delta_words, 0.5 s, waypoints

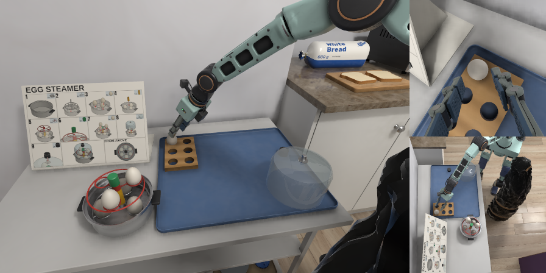R -102 441 681, -43 83 34, 61 -1 79, 46. Base. Camera 544, 0 57 82, 100 0 0

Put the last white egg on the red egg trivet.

R left 29 down 53 away 21 tipaway 0 B500500500
